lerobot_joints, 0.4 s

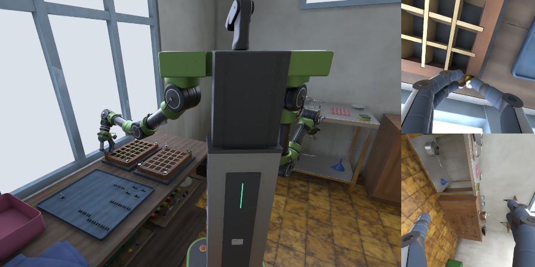R joints 48 2 131 0 -100 0, 432 -609 224, 65 -71 -28, 19 -21 96, 126, tips 0 -75 146, 12 74 147, -12 74 147. L joints 52 48 49 -39 -108 -80, 419 749 77, 0 0 -100, -94 33 0, 15, tips 0 12 143, 12 -17 146, -12 -22 147. Torso joints 538. Base. Camera -767 154 721, 92 -1 -40, -1 -100 -1
{"right_j1.pos": 48.1, "right_j2.pos": 2.3, "right_j3.pos": 131.2, "right_j4.pos": 0.3, "right_j5.pos": -99.5, "right_j6.pos": -0.1, "right_grip.pos": 100, "right_thumb_x.pos": 0.0, "right_thumb_y.pos": -74.9, "right_thumb_z.pos": 145.6, "right_index_x.pos": 11.5, "right_index_y.pos": 73.7, "right_index_z.pos": 146.7, "right_middle_x.pos": -11.5, "right_middle_y.pos": 73.7, "right_middle_z.pos": 146.7, "left_j1.pos": 51.5, "left_j2.pos": 47.9, "left_j3.pos": 49.2, "left_j4.pos": -39.2, "left_j5.pos": -107.9, "left_j6.pos": -79.5, "left_grip.pos": 12, "left_thumb_x.pos": 0.0, "left_thumb_y.pos": 12.4, "left_thumb_z.pos": 142.7, "left_index_x.pos": 11.5, "left_index_y.pos": -17.3, "left_index_z.pos": 146.1, "left_middle_x.pos": -11.5, "left_middle_y.pos": -22.1, "left_middle_z.pos": 147.2, "t1.pos": 537.6, "forward.pos": 0.0, "left.pos": 0.0, "turn_left.pos": 0.0}

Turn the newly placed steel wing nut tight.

{"right_j1.pos": 48.0, "right_j2.pos": 2.3, "right_j3.pos": 131.3, "right_j4.pos": 0.2, "right_j5.pos": -99.6, "right_j6.pos": 0.0, "right_grip.pos": 100, "right_thumb_x.pos": 0.0, "right_thumb_y.pos": -74.8, "right_thumb_z.pos": 145.6, "right_index_x.pos": 11.5, "right_index_y.pos": 73.6, "right_index_z.pos": 146.8, "right_middle_x.pos": -11.5, "right_middle_y.pos": 73.6, "right_middle_z.pos": 146.8, "left_j1.pos": 51.7, "left_j2.pos": 42.1, "left_j3.pos": 59.8, "left_j4.pos": -40.1, "left_j5.pos": -97.6, "left_j6.pos": -99.0, "left_grip.pos": 16, "left_thumb_x.pos": 0.0, "left_thumb_y.pos": 18.6, "left_thumb_z.pos": 144.7, "left_index_x.pos": 11.5, "left_index_y.pos": -17.6, "left_index_z.pos": 146.0, "left_middle_x.pos": -11.5, "left_middle_y.pos": -17.5, "left_middle_z.pos": 146.1, "t1.pos": 537.5, "forward.pos": -0.1, "left.pos": -0.1, "turn_left.pos": 0.0}
